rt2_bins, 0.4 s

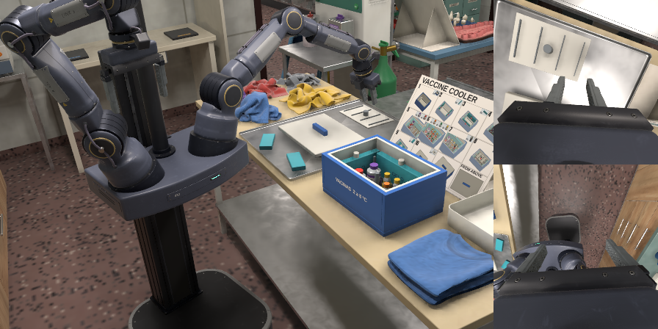R 331 -200 504, 0 0 -100, 0 -100 0, 110. L 149 831 123, 1 29 -96, 100 -4 0, 39. Base. Camera 1310 -645 883, -71 52 -48, 63 77 -10

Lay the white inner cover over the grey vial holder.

0 128 128 128 128 128 128 0 81 174 104 135 128 133 164 128 128 128
